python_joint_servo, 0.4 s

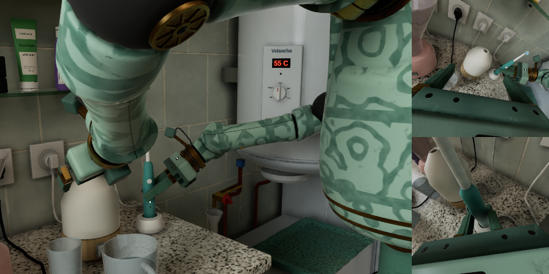R joints 42 -8 -53 45 65 -34 152, 544 150 94, 41 70 -58, 86 -51 0, 28. L joints -34 80 -1 123 -3 -18 -81, 415 357 218, 82 -30 -49, -18 -95 27, 110. Torso joints 494. Camera -164 693 398, 68 -71 -19, -72 -69 0
right.servo_j([0.735, -0.144, -0.920, 0.793, 1.142, -0.587, 2.654])
right.gripper.move(0.028)
left.servo_j([-0.588, 1.398, -0.015, 2.148, -0.061, -0.314, -1.414])
left.gripper.move(0.110)
torso.move(0.494)

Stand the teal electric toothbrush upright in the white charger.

right.servo_j([0.738, -0.156, -0.915, 0.751, 1.176, -0.568, 2.597])
right.gripper.move(0.000)
left.servo_j([-0.581, 1.399, -0.021, 2.147, -0.060, -0.313, -1.414])
